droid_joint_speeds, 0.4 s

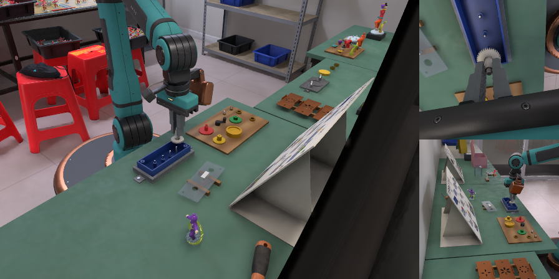R joints 39 -18 126 1 72 -110, 369 -245 88, 1 0 -100, -95 32 -1, 11. Camera 668 -917 570, -24 79 -57, 94 33 6

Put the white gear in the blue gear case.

[0.00, 0.00, 0.01, 0.00, -0.02, 0.00, 1.00]
